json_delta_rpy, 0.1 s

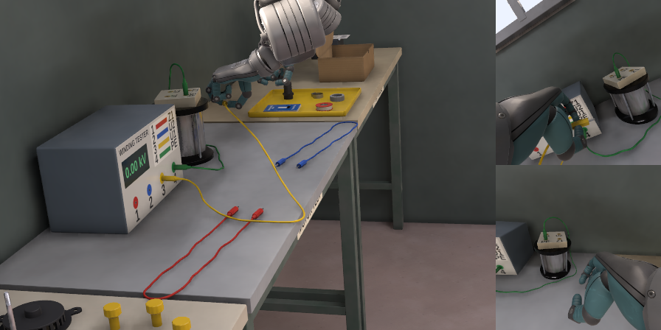R 131 -201 942, 14 46 -88, 95 -30 -1, 12, tips 17 28 106, 17 66 108, 7 43 74, -10 40 66. L 174 66 960, 35 -9 -93, -93 -15 -33, 2, tips 18 -34 106, 19 -57 108, 6 -45 63, -11 -43 56. Base. Camera -438 1814 1422, 29 -90 -31, -96 -28 -9

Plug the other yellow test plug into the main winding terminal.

{"left": {"position": {"x": 8.5, "y": -6.2, "z": 14.2}, "rotation": {"roll": 3.1, "pitch": -1.6, "yaw": -2.6}, "grip": 0.01}}
